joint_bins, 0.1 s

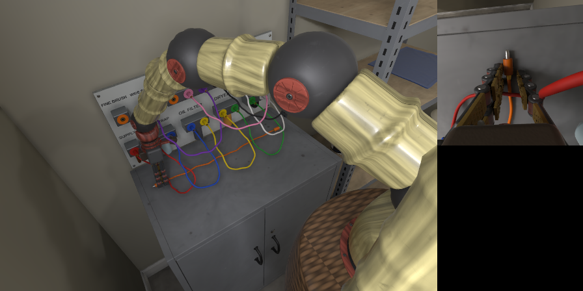R joints -28 62 23 52 9 44 -74, 666 372 22, -7 8 -99, 99 11 -6, 23. Torso joints 464. Base. Camera -45 309 781, 71 -19 -68, -36 -93 -11

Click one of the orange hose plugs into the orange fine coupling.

128 128 128 128 128 128 128 25 128 128 128 128
